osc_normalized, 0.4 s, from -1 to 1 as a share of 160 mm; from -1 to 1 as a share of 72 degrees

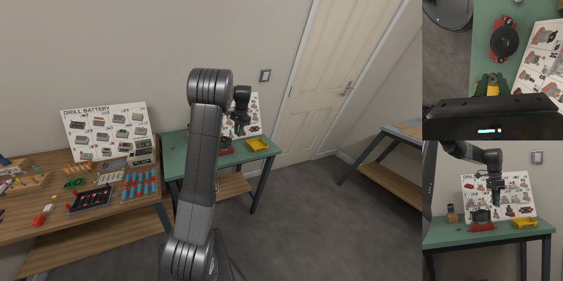R 526 -343 984, 0 0 -100, 95 31 0, 21. Base. Camera -84 -24 1427, 78 -21 -59, -26 -97 0

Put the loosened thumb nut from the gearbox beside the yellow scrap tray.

[-0.089, -0.238, -0.400, -0.004, 0.002, -0.449, 1.00, 0.000, 0.000, 0.000]
